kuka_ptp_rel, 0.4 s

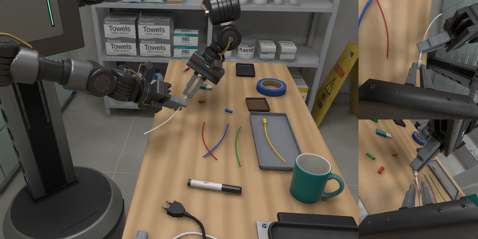R joints 86 -9 -114 78 -6 -13 -133, 540 274 86, 27 83 -49, 71 17 68, 16. L joints 103 45 -116 81 -68 44 -105, 522 323 105, -25 -49 -84, -73 -48 50, 10. Torso joints 698. Camera 1194 -294 587, -64 55 -54, 65 76 0

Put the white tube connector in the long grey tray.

R: PTP_REL {A1 1.68, A2 3.19, A3 0.40, A4 5.68, A5 -0.31, A6 -2.05, A7 0.43}
L: PTP_REL {A1 -0.07, A2 0.32, A3 0.00, A4 -0.86, A5 0.48, A6 -0.62, A7 -0.11}
L: GRIP(0.0)
